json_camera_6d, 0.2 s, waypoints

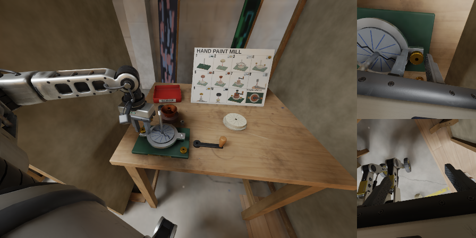R 441 216 148, 0 74 67, 91 28 -31, 110. L -141 43 474, 0 74 67, -96 -18 20, 35. Base. Head 25 42. Camera 414, 0 -74 -67
{"right": {"position": [0.441, 0.216, 0.148], "rotation": [0.421, -0.609, 0.672, 0.907, 0.283, -0.312], "gripper": 0.110}, "left": {"position": [-0.141, 0.043, 0.474], "rotation": [-0.268, 0.647, -0.713, -0.963, -0.180, 0.199], "gripper": 0.035}, "base": [0.000, 0.000, 0.000], "head": [0.435, 0.736]}

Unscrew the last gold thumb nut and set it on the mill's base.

{"right": {"position": [0.441, 0.216, 0.148], "rotation": [0.421, -0.609, 0.672, 0.907, 0.283, -0.312], "gripper": 0.110}, "left": {"position": [-0.141, 0.042, 0.474], "rotation": [-0.676, 0.496, -0.545, -0.737, -0.453, 0.501], "gripper": 0.035}, "base": [0.000, 0.000, 0.000], "head": [0.434, 0.736]}
